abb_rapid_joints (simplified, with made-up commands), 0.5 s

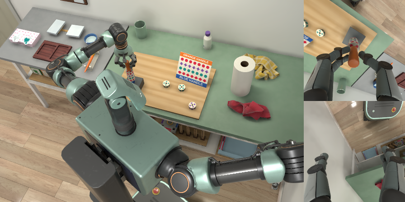R joints -46 136 124 91 -29 -37, 374 -356 154, 0 0 -100, 0 100 0, 126, tips 0 -75 146, 12 74 147, -12 74 147. L joints 2 69 109 70 -98 -22, 414 469 214, 0 1 -100, -77 64 0, 19, tips 0 19 145, 12 -18 146, -12 -17 146. Torso joints 720. Base. Camera -185 -492 1516, 33 45 -83, 68 -72 -12
T_ROB_R: MoveAbsJ [-46.3,135.8,123.6,91.5,-28.7,-36.8], v10, fine, tool0;
T_ROB_R: g_MoveTo 126.1;
T_ROB_R: Set_thumb [0.0,-74.9,145.6];
T_ROB_R: Set_index [11.5,73.6,146.7];
T_ROB_R: Set_middle [-11.5,73.6,146.7];
T_ROB_L: MoveAbsJ [1.9,68.5,108.8,69.8,-98.5,-22.5], v10, fine, tool0;
T_ROB_L: g_MoveTo 19.2;
T_ROB_L: Set_thumb [0.0,18.8,145.0];
T_ROB_L: Set_index [11.5,-18.0,146.0];
T_ROB_L: Set_middle [-11.5,-16.9,146.1];
Set_torso [719.7];
Set_base [0.0,0.0,0.0];

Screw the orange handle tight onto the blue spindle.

T_ROB_L: MoveAbsJ [2.3,67.9,109.0,69.6,-99.0,42.8], v10, fine, tool0;
T_ROB_L: g_MoveTo 18.9;
T_ROB_L: Set_thumb [0.0,18.9,144.9];
T_ROB_L: Set_index [11.5,-17.9,146.0];
T_ROB_L: Set_middle [-11.5,-16.0,145.8];
Set_base [0.0,-0.1,0.0];
